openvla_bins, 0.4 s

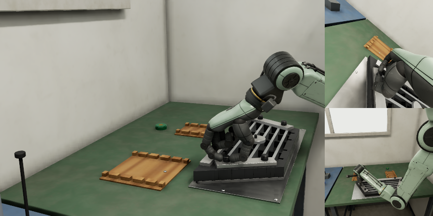R 158 134 933, 3 97 25, -90 -8 43, 6, tips 22 38 128, 24 72 131, 8 54 76, -13 52 67. Base. Camera 417, -4 -97 -25

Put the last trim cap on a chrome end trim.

125 118 127 128 128 128 35 128 123 128 127 135 127 128 127 134 128 127 132 128 128 128
